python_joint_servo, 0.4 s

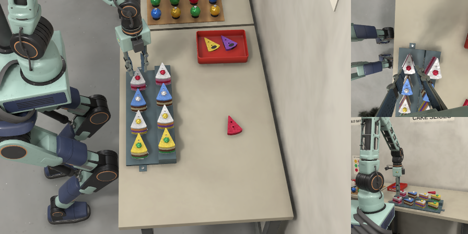R joints 23 3 13 136 -1 42 69, 334 -57 98, 0 0 -100, 98 20 0, 33. Torso joints 223. Base. Camera 248 -1153 1365, 11 56 -82, 98 -21 -2
arm.servo_j([0.400, 0.044, 0.219, 2.368, -0.018, 0.728, 1.207])
arm.gripper.move(0.033)
torso.move(0.223)
base.move(0.000, 0.000, 0.000)

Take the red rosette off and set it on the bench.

arm.servo_j([0.396, 0.107, 0.211, 2.405, -0.042, 0.630, 1.221])
